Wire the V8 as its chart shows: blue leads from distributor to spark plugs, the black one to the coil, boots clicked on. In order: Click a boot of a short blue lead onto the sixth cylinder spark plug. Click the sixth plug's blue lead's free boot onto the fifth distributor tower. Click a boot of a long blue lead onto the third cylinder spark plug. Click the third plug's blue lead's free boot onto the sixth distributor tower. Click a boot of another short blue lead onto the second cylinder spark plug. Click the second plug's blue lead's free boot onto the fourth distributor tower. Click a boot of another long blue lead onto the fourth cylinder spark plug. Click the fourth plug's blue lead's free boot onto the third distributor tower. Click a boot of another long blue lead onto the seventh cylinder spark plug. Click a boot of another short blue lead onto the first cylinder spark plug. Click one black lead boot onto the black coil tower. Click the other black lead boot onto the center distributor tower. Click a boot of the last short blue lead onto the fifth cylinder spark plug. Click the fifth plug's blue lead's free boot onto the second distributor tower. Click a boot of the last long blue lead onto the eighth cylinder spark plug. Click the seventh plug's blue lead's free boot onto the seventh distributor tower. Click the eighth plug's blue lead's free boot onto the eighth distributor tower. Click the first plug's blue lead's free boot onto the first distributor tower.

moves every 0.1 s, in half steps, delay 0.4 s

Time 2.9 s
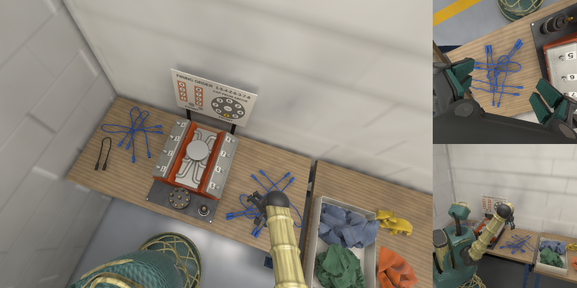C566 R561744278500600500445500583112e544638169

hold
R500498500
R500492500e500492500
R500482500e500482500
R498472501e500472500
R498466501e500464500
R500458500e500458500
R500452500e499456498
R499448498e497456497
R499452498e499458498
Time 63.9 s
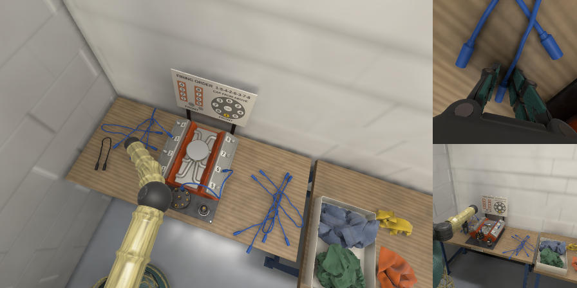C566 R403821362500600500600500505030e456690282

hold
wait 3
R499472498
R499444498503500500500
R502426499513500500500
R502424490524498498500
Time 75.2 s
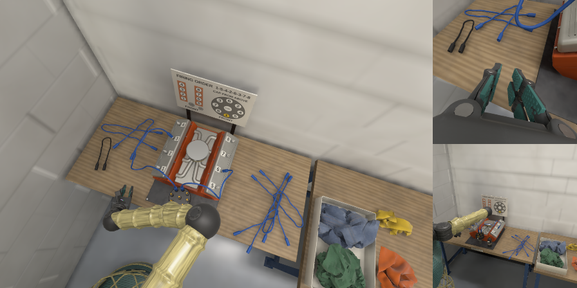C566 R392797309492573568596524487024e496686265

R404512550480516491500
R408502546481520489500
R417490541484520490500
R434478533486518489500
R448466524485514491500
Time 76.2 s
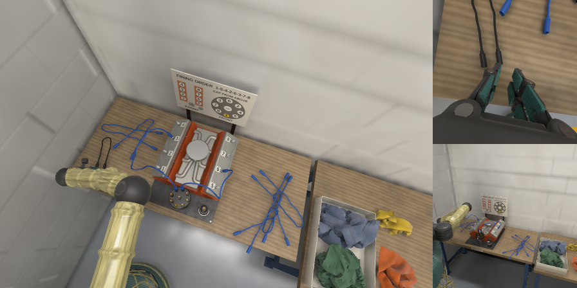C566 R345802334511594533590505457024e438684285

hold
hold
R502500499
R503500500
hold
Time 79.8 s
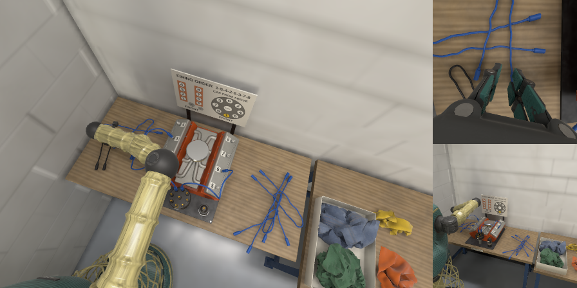C566 R375787379514598516577500437024e457680310

R474560519489502512500
R488558507
R498548501
R502528499
hold
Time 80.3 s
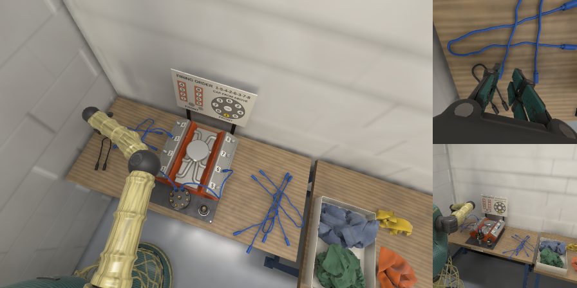C566 R360794390502600501576499435024e440696311

hold
hold
R503518497500502500506
R505538493
R507554492
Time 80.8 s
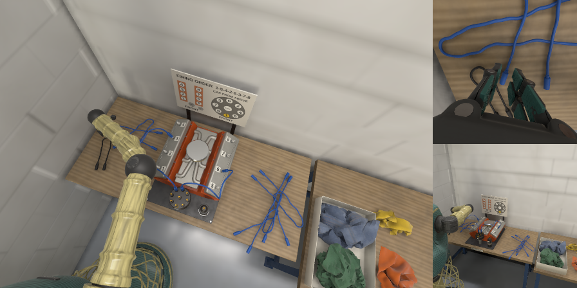C566 R359803390500600500576500435024e438700311

R505556493
R503548495
R500538497
R500524500
R500516500
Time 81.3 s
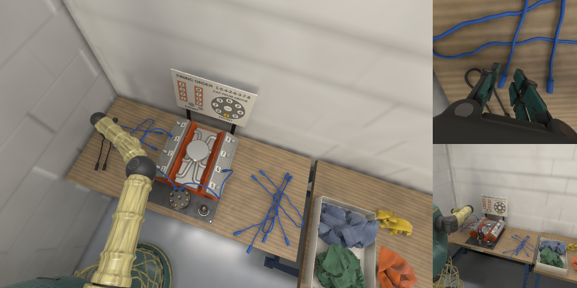C566 R360810389500600500575500434030e437704310

R500510500
R499506498
R500502500
hold
R500500500
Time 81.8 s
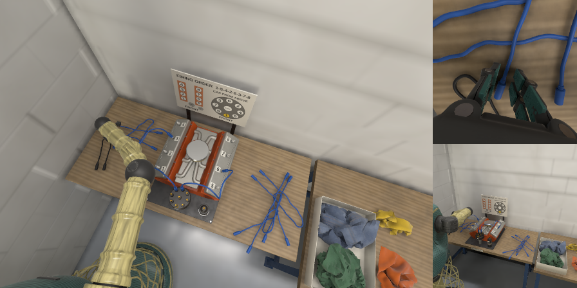C566 R361819389500600500575500434030e435710309

hold
R500500500500500500470
hold
hold
hold
hold
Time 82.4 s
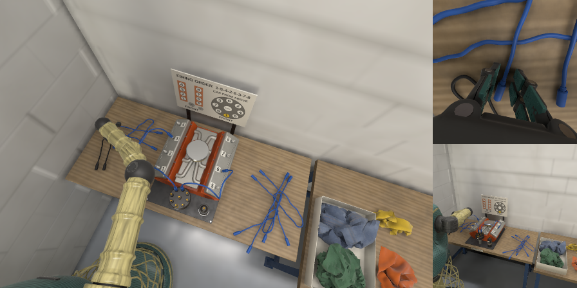C566 R361820389500600500575500434030e434710309

hold
R499474498
R499446498501498502500
R504430499506488501500
R507428497511478501500
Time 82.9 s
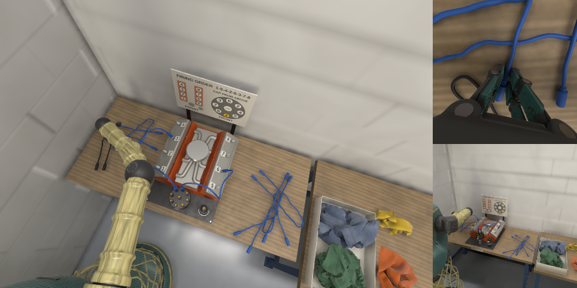C566 R361820389500600500575500434015e434711309

R515424496514468501500
R522418492515460503500
R531414488515452503500e585440493
R537414485517448502500e590442487
R543416483517448502500e595444480
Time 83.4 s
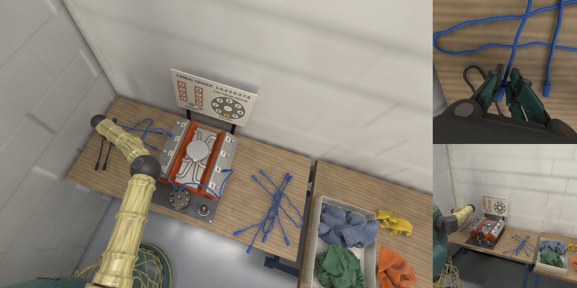C566 R362805388499600507583504444015e442700310

R547420482516448500500
R549422481516448500500
R552424481516448500500
R555430479516450500500
R559432481517450502500
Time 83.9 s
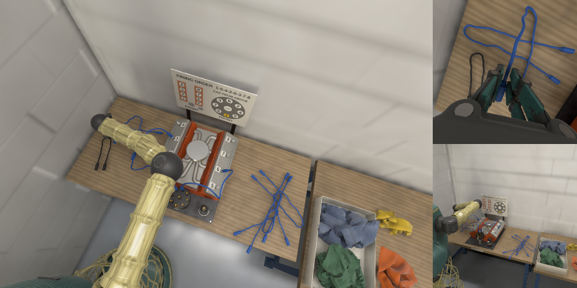C566 R372782385491597521599511487015e465683307

R560436479517452502500
R563440480518454503500
R566446477519454505500
R571450476521456506500
R574460477522462508500e596514425
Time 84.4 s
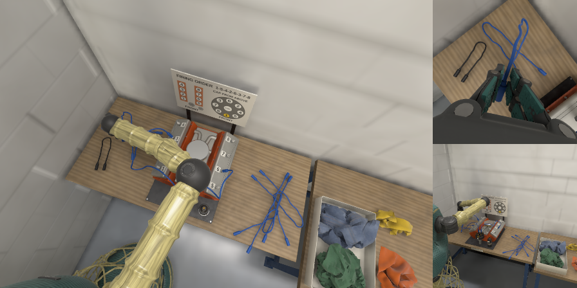C566 R388761379477593530591509540015e494670294

R575468475523466512500
R574480477524468517500
R572490478524474520500
R566500480524478520500
R557508482522482521500
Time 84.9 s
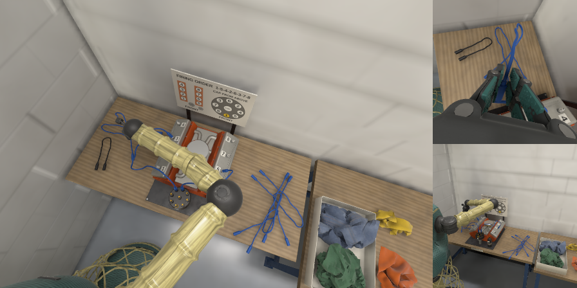C566 R407749372459584536569502573015e520671275

R547518485519486521500
R543524486517488517500
R538530490514488514500
R531534493512490511500
R522540495509492508500
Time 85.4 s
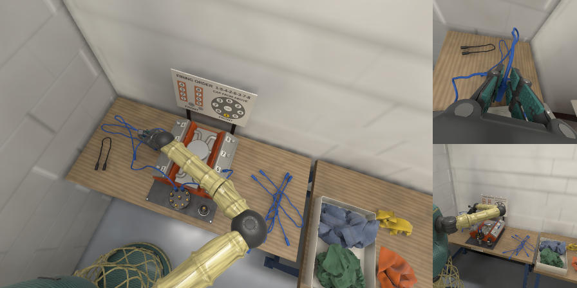C566 R423748367439568542554497584015e535680257

R517542496507492505500
R513546497505494503500
R510544497
R504528499
hold
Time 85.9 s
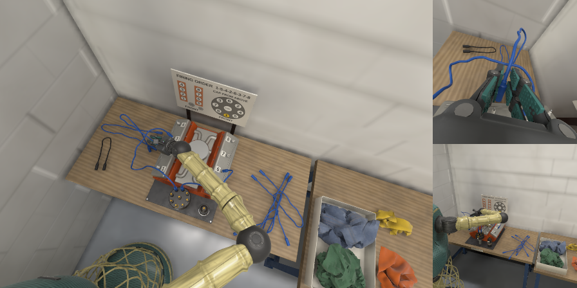C566 R432757365429556542546493588015e541694246

hold
hold
hold
hold
hold
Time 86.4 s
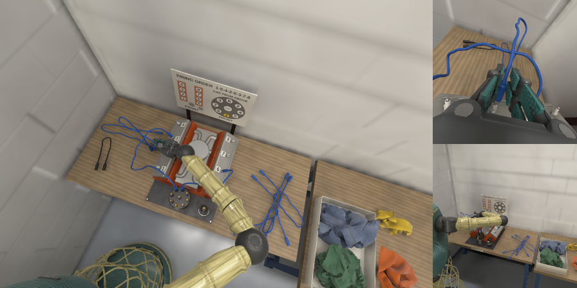C566 R434765364427554542545492589015e541701244

R497498500
hold
hold
hold
hold
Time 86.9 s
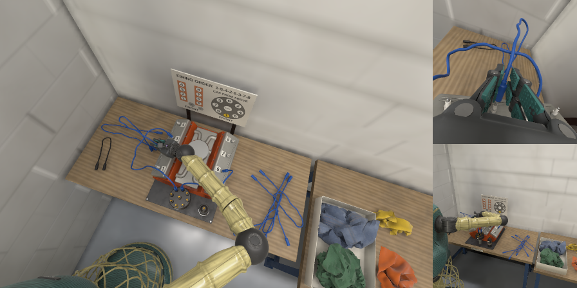C566 R434765364427555542545492589015e541701244

R500502500
R500506500
R502510499
R504510499501500502500
R504510499
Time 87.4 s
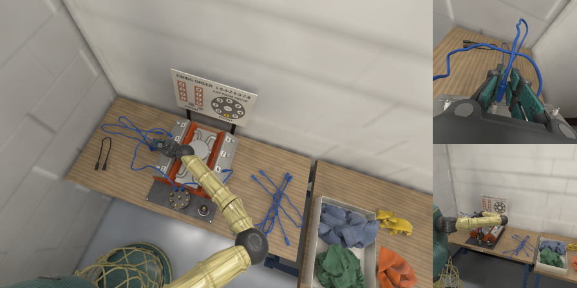C566 R433765364427555542545492589015e541701244

R504510499
R503508500
R503508497
R503510497
R506510498
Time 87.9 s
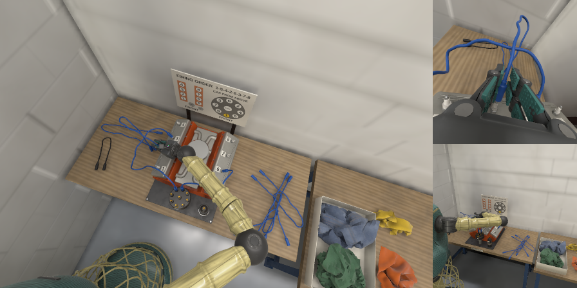C566 R435768364427554542545492589015e541703243

R504510499
R506512498
R507514497
R507510497
R507514497
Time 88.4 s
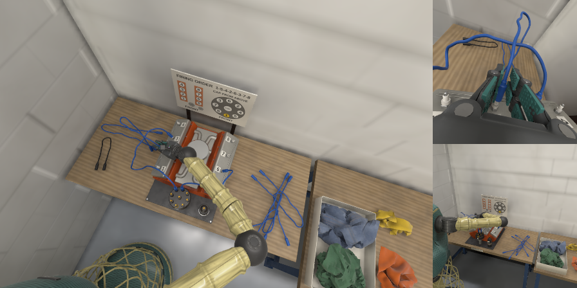C566 R435770364427553542545491589015e541705243

R510518497
R512522496
R510514497
R510514497500500497500
R510514497
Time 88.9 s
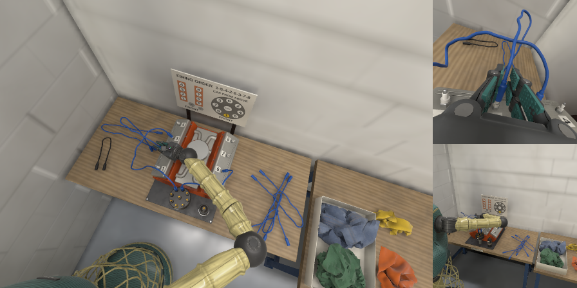C566 R436772363426553542545491589015e541706242

hold
hold
hold
hold
R503502500
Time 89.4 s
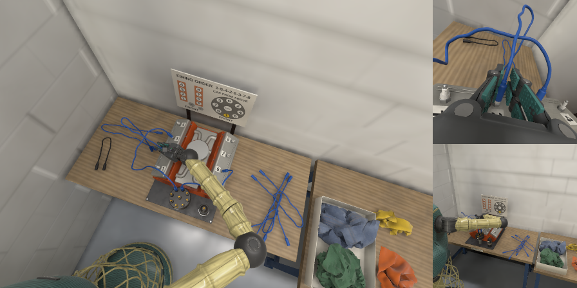C566 R437773363426553542545491589015e541707241

R500496500
hold
R500494500
hold
hold
R499498498500500500500
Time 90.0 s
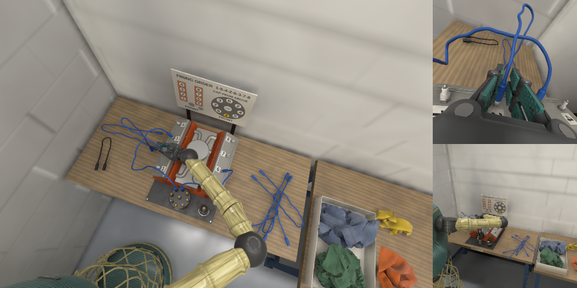C566 R437773363427553542545491589015e541707241

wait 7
R497498500500500500510
R497498500500500500508
R499500498
hold
R503494497
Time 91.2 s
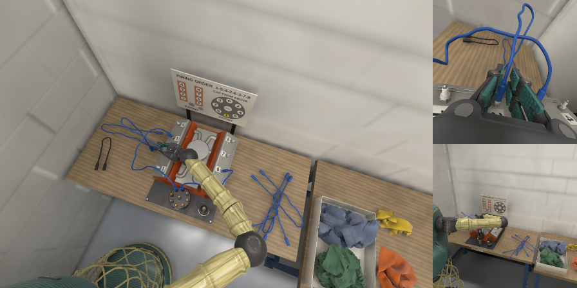C566 R437773363427553542545491589020e541707242

R515472490
R526450481499500498500
R530438476496502498500
R524438478490504498500
R509450482483508495500
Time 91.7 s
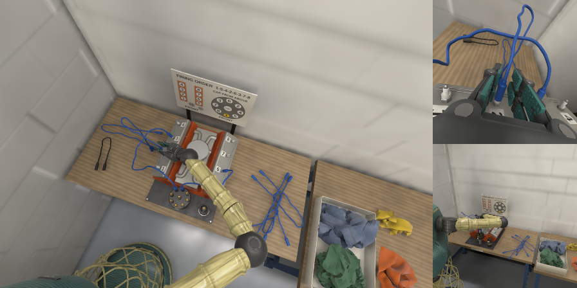C566 R438772363427553542545491589023e541706241

R494460487477512493500
R487464490472514491500
R481466489470514491500
R476470489468516490500
R468472490467520488500
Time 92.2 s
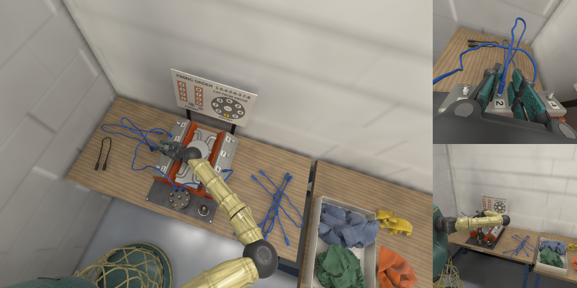C566 R443757357431561540550500586023e546692236

R464472491466522486500
R460474491465522485500
R451478491466524481500
R444482491467526478500
R438490491471528477500e444450574
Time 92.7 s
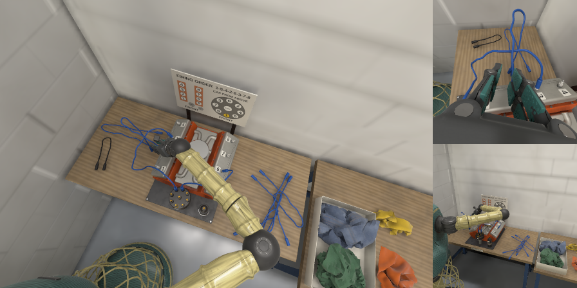C566 R437749355442575532563517575023e544682242

R433498490476530473500e435454578
R430504490483530470500e423452583
R427512492489528468500e413452586
R424524492495528465500e400458589
R422530496502528465500
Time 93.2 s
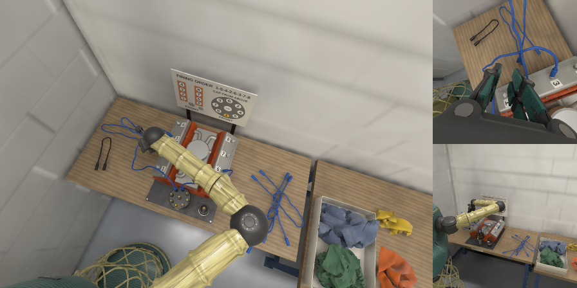C566 R424745352464591519583522551023e533668259

R425540496508528462500
R426546498514528463500
R430556500519526464500
R436564503525526464500e356508573
R445572508532526466500e357526564
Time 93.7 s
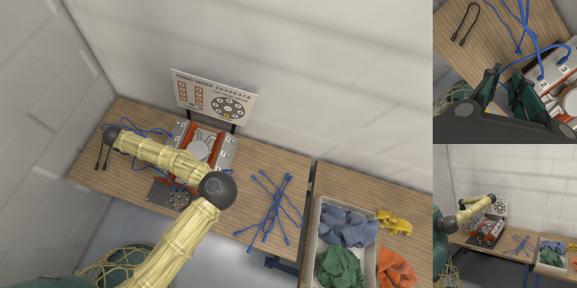C566 R404751351499598519597496525024e509656282

R456578512537524470500e363540554
R471582515544522475500e380556543
R485584520548520479500e393566533
R500588523550518485500
R511588527552518488500
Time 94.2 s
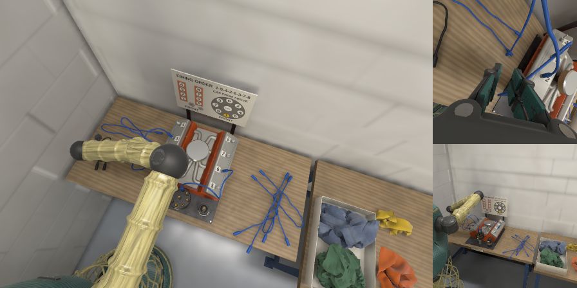C566 R388767353537586535593462496023e472655303

R520584531551516493500
R525580531546512494500
R534572532540510496500
R536560532532508498500
R538544534520504499500
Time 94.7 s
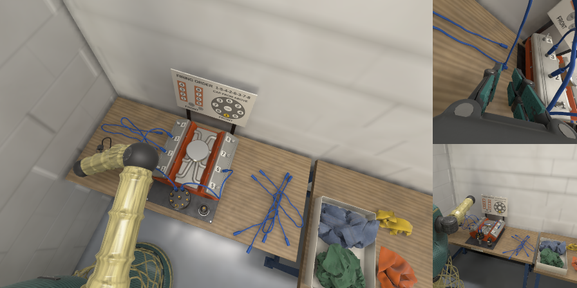C566 R388792360559554560581460457023e442678312

R535530531
R522514518
R509506505
hold
hold
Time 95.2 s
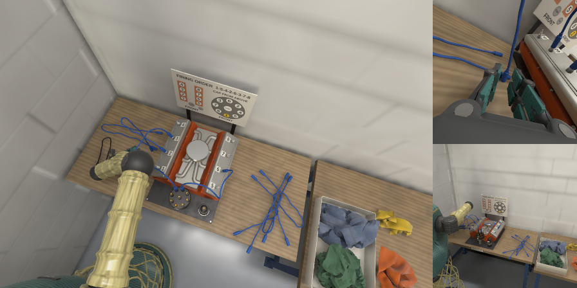C566 R397805370564536568577470443023e437693312

R499500498
hold
hold
hold
R516508507503498500507
R535514518504494502500
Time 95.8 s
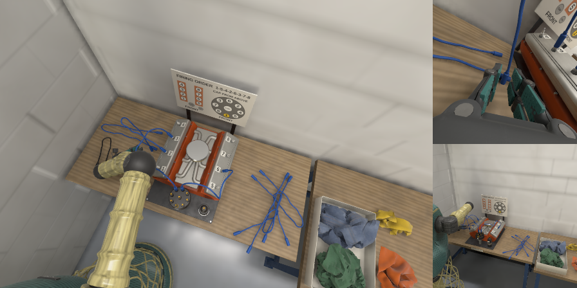C566 R398806370564537568577470444024e438693312

R546518525505492503500
R545516530505494503500
R537516529503496500500
R527512527
R515508519
R509504511
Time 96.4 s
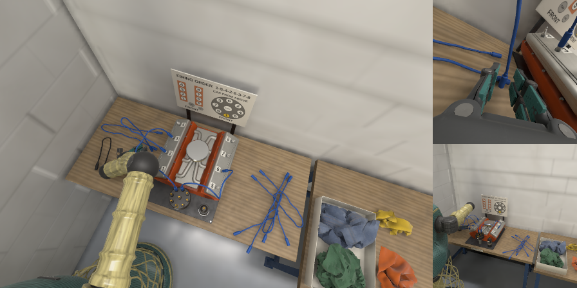C566 R404809374561535571579473446030e442694311

R505502506
R504500505
R503500503
hold
hold
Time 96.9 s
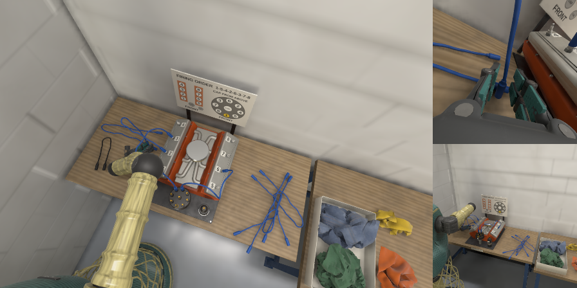C566 R411812380560535572580474447030e445696311

hold
R499500498500500500470
hold
hold
hold
hold
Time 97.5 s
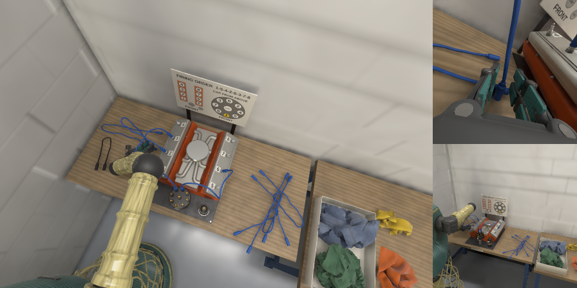C566 R412812380560535572580474447030e445696311

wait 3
R487482484
R475462472
R459446474500498503500
R446440484499494506500e487450506
R435428496499494506500
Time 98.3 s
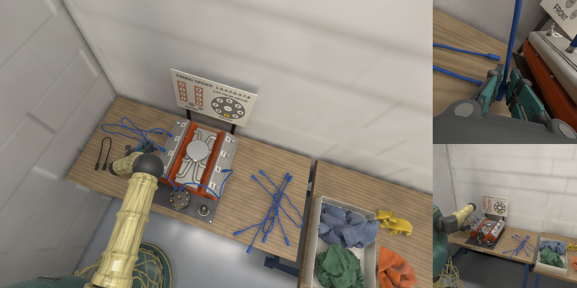C566 R411812380560535572580474447015e445695311

R428418504498494507500
R424406505498494510500
R428396499499492511500
R446390482500490513500
R473390463504488515500
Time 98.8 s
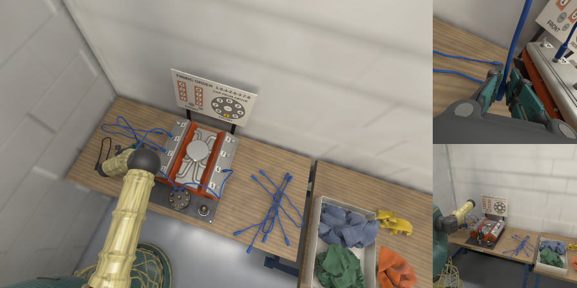C566 R398796376555537575584476450015e443681312

R512402444507484515500
R545418428510482512500e585418472
R572436424510478510500
R585452426511474507500
R592466439513470503500
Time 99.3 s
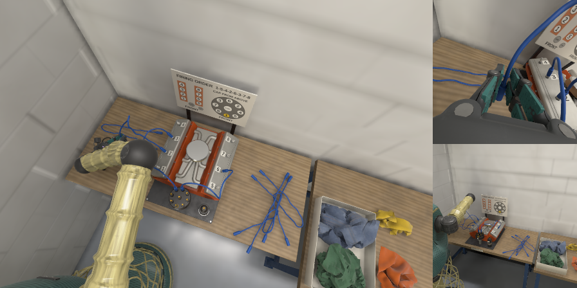C566 R384770372545543579589486457015e447664311

R593478450514468501500e608458446
R586486464513468500500
R575488472510468497500
R563486482509470498500
R551484490507474499500
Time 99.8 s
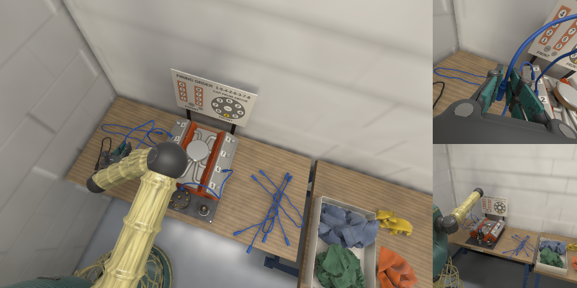C566 R404753352518536591598497481015e480644297

R536476494506480498500e550470454
R523468497505486496500e534466462
R509476498502492499500e521478475
R502490499e508492491
R500500500e496500501
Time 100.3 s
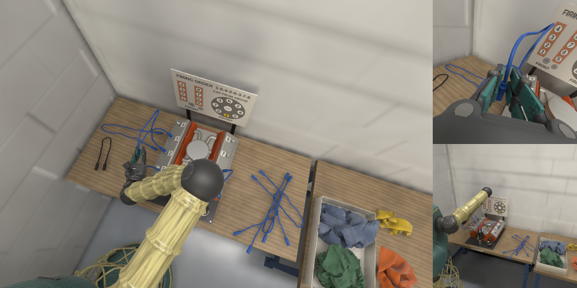C566 R421749346495529596600497506015e499639284

Re498502501
hold
hold
hold
B499500499
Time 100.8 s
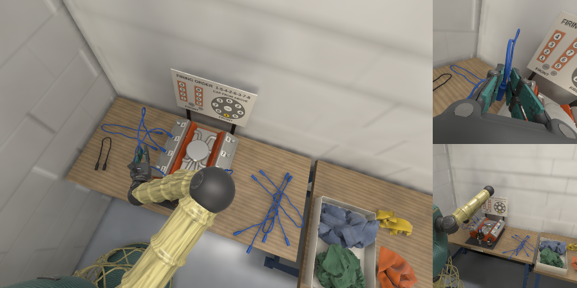C566 R424745346488527596599496513015e503634279

B490500491
B476500477
R502492490503500500500 B466501468
R502490483 B466501468
B475500479
